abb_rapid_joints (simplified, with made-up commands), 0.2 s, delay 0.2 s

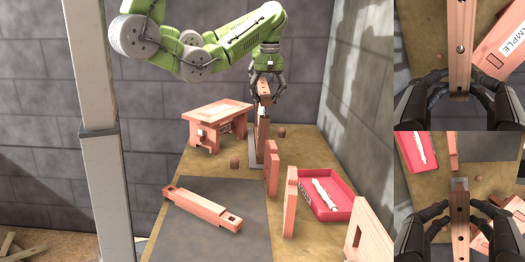R joints -16 -29 79 68 109 161 -32, 426 -98 246, 0 0 -100, -92 39 0, 38, tips 18 -26 147, 18 28 147, -18 27 147, -18 -27 147. L joints -8 -5 67 52 116 153 102, 521 135 244, -1 0 -100, -93 38 1, 31, tips 18 23 146, 18 -23 146, -18 -23 145, -18 23 146. Torso joints 832. Base. Camera -31 -977 534, 22 90 -39, 97 -25 -2
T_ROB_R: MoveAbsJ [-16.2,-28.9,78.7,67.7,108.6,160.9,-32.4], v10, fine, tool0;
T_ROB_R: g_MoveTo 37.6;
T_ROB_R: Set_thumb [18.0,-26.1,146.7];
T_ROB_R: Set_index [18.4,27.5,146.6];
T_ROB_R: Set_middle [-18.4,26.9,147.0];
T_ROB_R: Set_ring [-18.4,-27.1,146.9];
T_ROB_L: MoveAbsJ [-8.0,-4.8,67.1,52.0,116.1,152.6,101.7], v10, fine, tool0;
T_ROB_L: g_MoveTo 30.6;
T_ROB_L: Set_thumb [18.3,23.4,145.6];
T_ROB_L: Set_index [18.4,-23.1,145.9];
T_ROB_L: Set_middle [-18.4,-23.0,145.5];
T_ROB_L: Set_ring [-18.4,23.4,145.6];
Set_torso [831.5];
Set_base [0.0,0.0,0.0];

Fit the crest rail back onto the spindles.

T_ROB_R: MoveAbsJ [-16.2,-29.9,79.6,66.6,112.0,157.1,-29.4], v30, fine, tool0;
T_ROB_R: g_MoveTo 16.4;
T_ROB_R: Set_thumb [18.0,9.3,128.4];
T_ROB_R: Set_index [18.4,-21.2,118.3];
T_ROB_R: Set_middle [-18.4,-23.1,116.8];
T_ROB_R: Set_ring [-18.4,21.4,118.3];
T_ROB_L: MoveAbsJ [-7.8,-4.4,65.5,53.1,116.5,152.6,101.7], v40, fine, tool0;
T_ROB_L: g_MoveTo 16.1;
T_ROB_L: Set_thumb [18.2,-13.7,125.5];
T_ROB_L: Set_index [19.4,28.8,107.9];
T_ROB_L: Set_middle [-17.4,28.9,105.7];
T_ROB_L: Set_ring [-17.4,-29.6,106.6];
Set_torso [835.9];
